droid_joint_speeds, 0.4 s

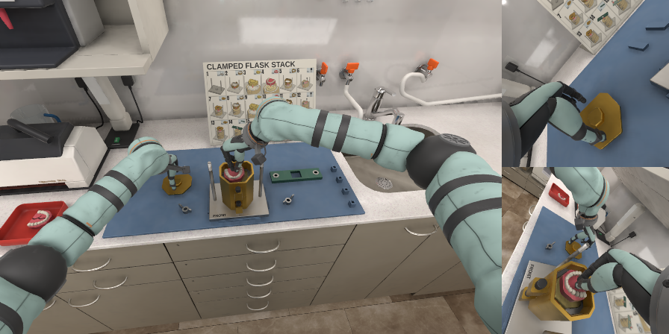R joints 70 46 -64 89 92 -61 23, 545 -69 147, 1 1 -100, 63 78 2, 0, tips 12 34 105, 14 43 106, 5 37 62. L joints 56 19 -38 59 47 -73 55, 643 106 44, 0 0 -100, -100 9 0, 42, tips 13 -2 105, 13 -77 106, 5 -36 62. Torso joints 338. Camera 97 -18 583, 70 -15 -69, -20 -98 1

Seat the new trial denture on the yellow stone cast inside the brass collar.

[-0.04, -0.04, -0.01, -0.07, -0.03, 0.04, -0.06, 1.00, 0.005, 0.035, -0.018, 0.006, -0.037, -0.017, 0.000, 0.000, -0.006, 0.02, -0.02, 0.00, -0.07, 0.01, 0.04, -0.04, 0.48, 0.000, 0.000, 0.000, 0.000, 0.000, 0.000, 0.000, 0.000, 0.000, -0.001]
